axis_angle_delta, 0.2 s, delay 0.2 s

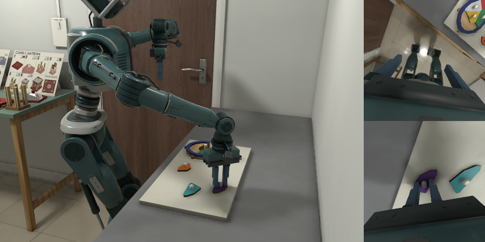R 493 -458 39, 1 0 -100, -95 -31 -1, 24. L 283 58 301, 0 0 -100, 0 -100 0, 110. Base. Camera 319 -1470 607, 4 94 -33, 100 -4 2

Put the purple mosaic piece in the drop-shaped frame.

right position: 0.0 0.0 0.0; gripper: 0.0
left position: 0.0 0.0 0.0
base: 0.0 0.0 0.0
